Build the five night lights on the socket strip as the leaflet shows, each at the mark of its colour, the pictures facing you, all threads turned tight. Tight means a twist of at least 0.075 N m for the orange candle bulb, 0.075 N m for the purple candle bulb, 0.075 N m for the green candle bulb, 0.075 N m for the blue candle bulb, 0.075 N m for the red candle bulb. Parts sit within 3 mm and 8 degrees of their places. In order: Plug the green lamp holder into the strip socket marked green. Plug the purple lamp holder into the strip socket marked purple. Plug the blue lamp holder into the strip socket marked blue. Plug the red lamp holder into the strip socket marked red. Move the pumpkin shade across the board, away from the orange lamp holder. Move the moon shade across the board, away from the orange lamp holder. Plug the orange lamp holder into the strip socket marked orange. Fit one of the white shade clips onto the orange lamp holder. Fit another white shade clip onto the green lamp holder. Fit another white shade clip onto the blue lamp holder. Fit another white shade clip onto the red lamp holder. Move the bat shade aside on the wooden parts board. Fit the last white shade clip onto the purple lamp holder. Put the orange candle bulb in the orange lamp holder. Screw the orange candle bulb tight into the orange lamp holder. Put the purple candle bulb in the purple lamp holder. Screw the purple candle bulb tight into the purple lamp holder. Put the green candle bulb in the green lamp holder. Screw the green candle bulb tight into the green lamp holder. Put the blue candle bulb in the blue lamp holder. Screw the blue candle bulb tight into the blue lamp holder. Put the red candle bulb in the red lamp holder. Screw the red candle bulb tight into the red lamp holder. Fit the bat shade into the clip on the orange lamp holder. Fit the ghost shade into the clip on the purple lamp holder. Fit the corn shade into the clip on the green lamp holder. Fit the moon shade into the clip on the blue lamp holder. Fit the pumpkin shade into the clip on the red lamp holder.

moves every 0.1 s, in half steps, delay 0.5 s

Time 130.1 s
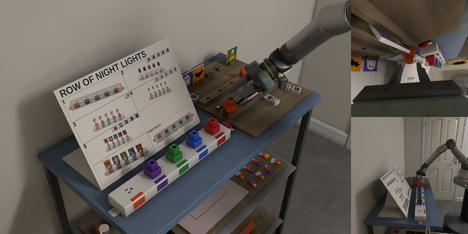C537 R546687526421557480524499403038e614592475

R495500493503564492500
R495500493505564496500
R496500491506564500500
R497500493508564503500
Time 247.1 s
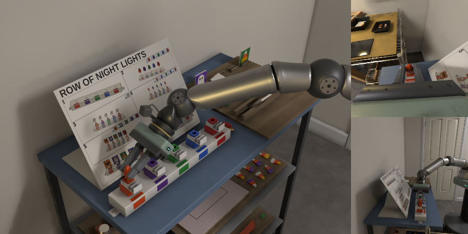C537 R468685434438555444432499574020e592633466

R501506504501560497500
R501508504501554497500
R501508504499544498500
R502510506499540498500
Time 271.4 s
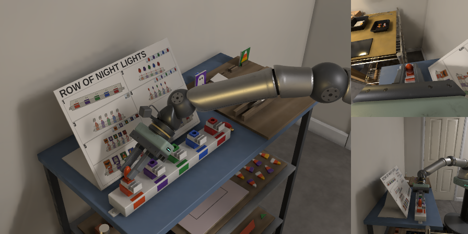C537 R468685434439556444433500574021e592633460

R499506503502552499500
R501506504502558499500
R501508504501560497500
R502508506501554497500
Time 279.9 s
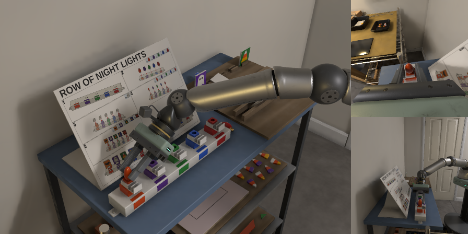C537 R468685434439556444432500574029e592633460

R498502501500520500500
R496502501502536499500
R496502501502550499500
R499504503500558500500
R501504504500560500500
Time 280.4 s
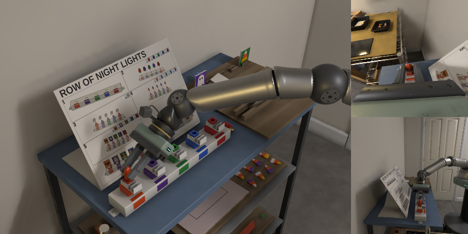C537 R468685434439556444432500574020e592633460

R501506504502554499500
R500506504500544500500
R500508504499540498500
R500508504499540498500e517566378
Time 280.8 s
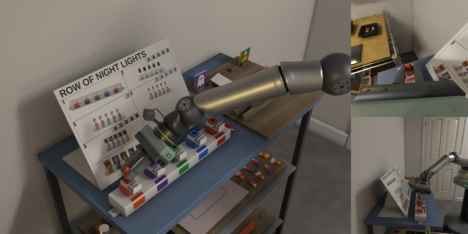C537 R467686434429556458449500586021e595622454

R500506504502540499500e519582394
R500504504502538499500
R499504503500542500500
R499502503500548500500
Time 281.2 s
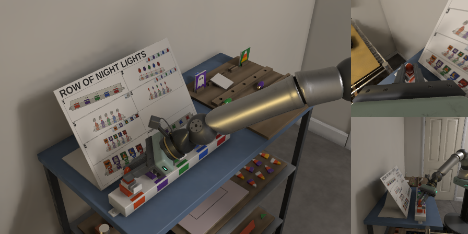C537 R467686435417556493492500600021e599617437

R500502500502546499500
R500502500503536501500
R503504501501522502509
R502504499500510500500
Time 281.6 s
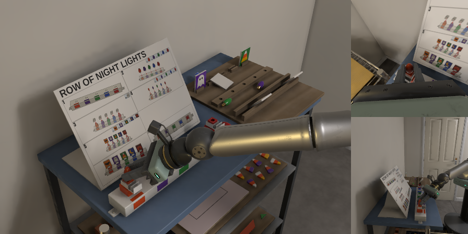C537 R467686435418556514517500599021e603633414

hold
R500502500
R500500500500494500500
R497498499500480500500
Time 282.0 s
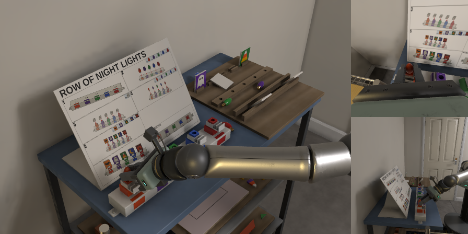C537 R467686436429556542551500586020e600651416

R499498496500468500500
R499500498500464500500
R500502500500462500500
R500502500500460500500e501416523
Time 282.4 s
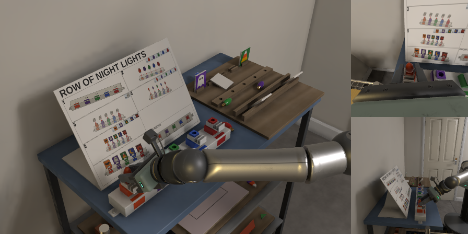C537 R468686436431556545555500584029e598652418

R502502499500460500500
R501502497500462500500
R500498494501464497500
R500498494501462497500e484450603
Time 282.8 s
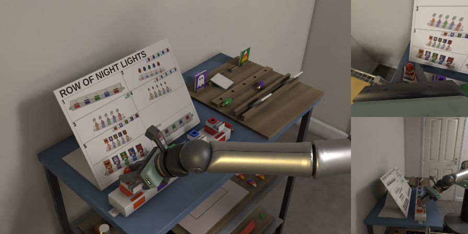C537 R467686436423556530536500593029e602644411

R500500496500462500500
R499496498500462500500
R499498496500454500500
R500500494500434500500
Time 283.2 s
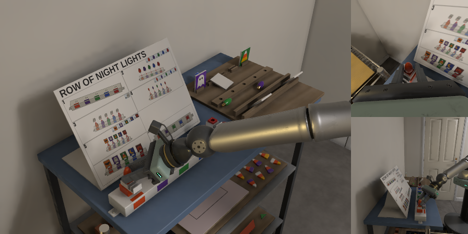C537 R467687436417556506508500600029e601625423

R500500500498426501500
R503502501499440498500
R504506500499462498488
R504504500500482500500
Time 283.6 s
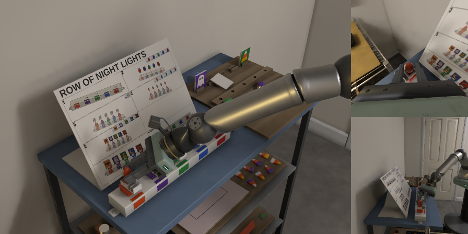C537 R467686435418556487484499599029e598617443

hold
hold
R501502502499504498500
R501502502499512498500
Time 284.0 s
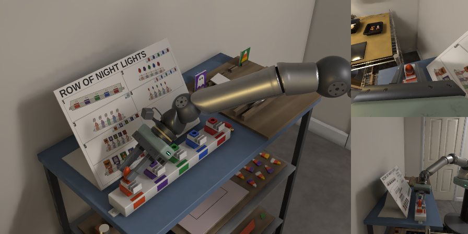C537 R467685434435556449438499579029e593629458

R498502501500524500500
R498502501500540500500
R499504503502552499500
R501504502502560499500
